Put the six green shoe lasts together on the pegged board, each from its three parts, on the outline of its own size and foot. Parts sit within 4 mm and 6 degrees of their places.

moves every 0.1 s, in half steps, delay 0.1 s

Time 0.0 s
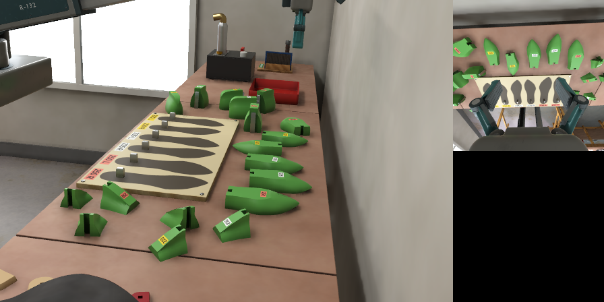C519 R549538573500600500487500401096e525487577

hold
R499492503500502500500
R498478510500504500460
R493478529500512500460
R488494554500522500461
R481518580500534500500
R480538594500544500500
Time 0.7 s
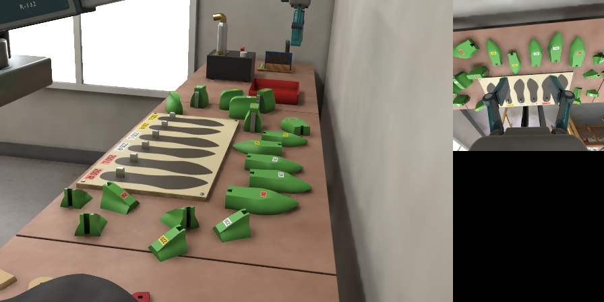C519 R548536579500600500479500402060e523486584

R477548598500548500500
R477554598500550500500
R478556595500550500500
R479556593500550500500
R480556590502550499500
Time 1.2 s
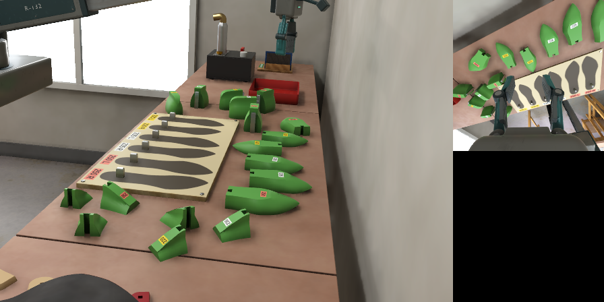C519 R543546599500600499447499415052e519495602

R481558587502550499500
R481558587502550499500
R481556587500552500500
R481558587500552500500
R480558586500550500500
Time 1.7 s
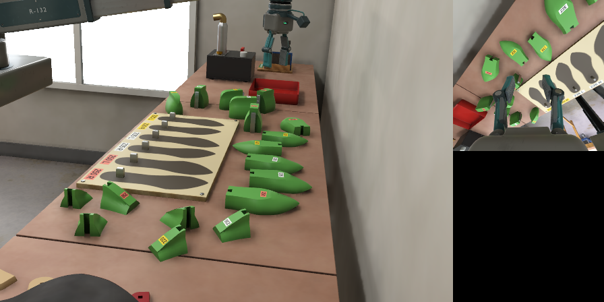C519 R540557616500600500423500437052e515504614

R481560587500550500500
R479562588501550502500
R480564590502550499500
R479568593502550499500
R477574598502550499500
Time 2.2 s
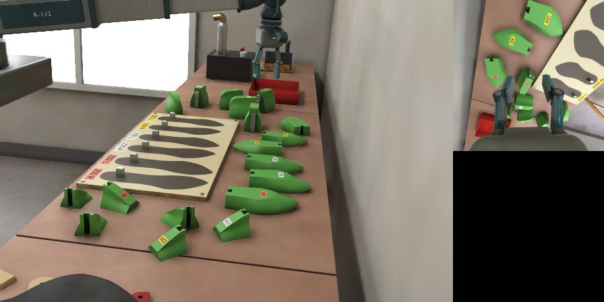C519 R536569634500600500405500469052e511515631

R477580601500550500500
R479582593500544500500
R482576577500536500500
R487564557500526500500
R492550536
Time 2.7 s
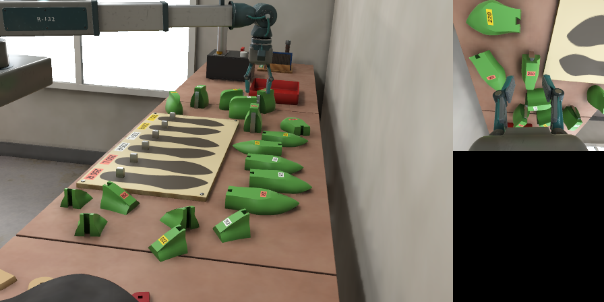C519 R531585653500600499400500501052e507529648

R496534518502508499500
hold
hold
R500502500
hold
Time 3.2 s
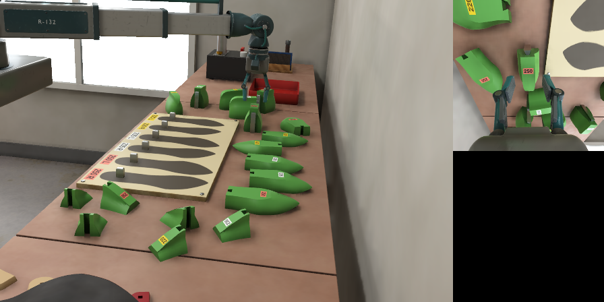C519 R530592658500600500400500509052e506535651

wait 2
R500512500
R500522500499498503500
R500534500
R501534502
R501530502
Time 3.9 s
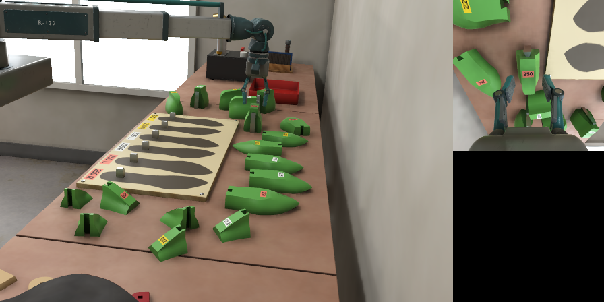C519 R530596658499600500400499508052e506538651

R498522501
hold
R500506500
hold
R500500500499500498460
R500500500500500500460
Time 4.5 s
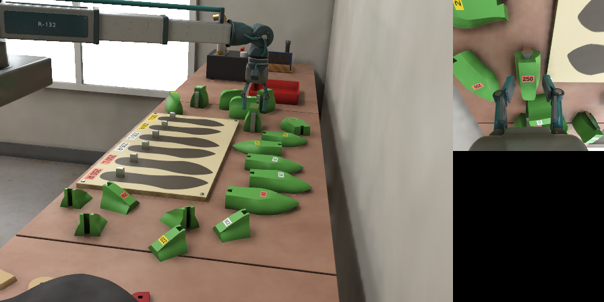C519 R530600658499600500400499508052e506542652

R500500500500500500460
hold
R500500500500500500460
R500500500500500500468
hold
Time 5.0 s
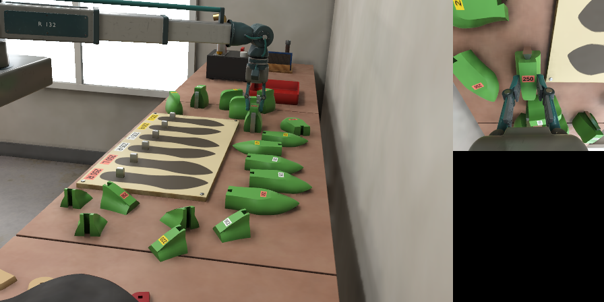C519 R530600658499600500400499508029e506542652

hold
R499490498
R495474496
R484456479500494500500
R467446452502486499500
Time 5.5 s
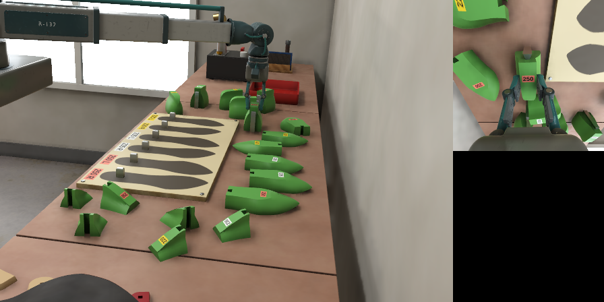C519 R530598658499600500400499508029e506541651

R449448421502478499500
R435456399500470500500
R426468390500466500500
R423476385498462501500
R422482383500462500500
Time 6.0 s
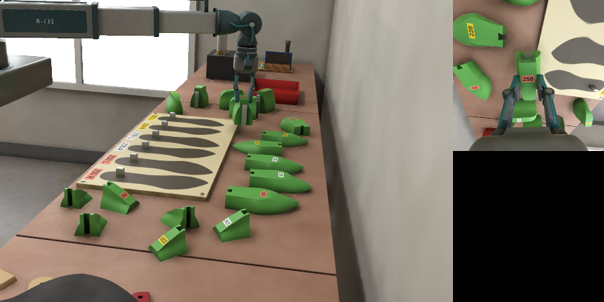C519 R517589638500600500401500486029e492532633

R422484383500460500500
R422488383500458500500
R422488383498456501500
R422488383497456499500
R424488382497456499500
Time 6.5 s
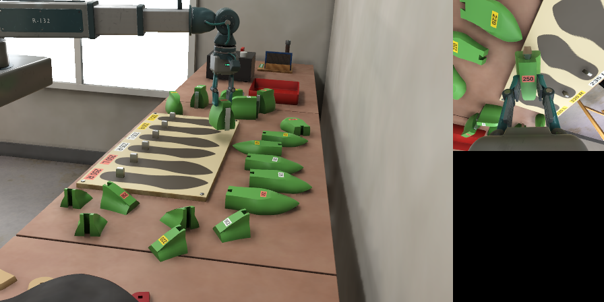C519 R502586616500600500408500460029e479530616

R422488383500454500500
R422488383500454500500
R422488383500454500500
R422488383498454501500
R422488383498454501500
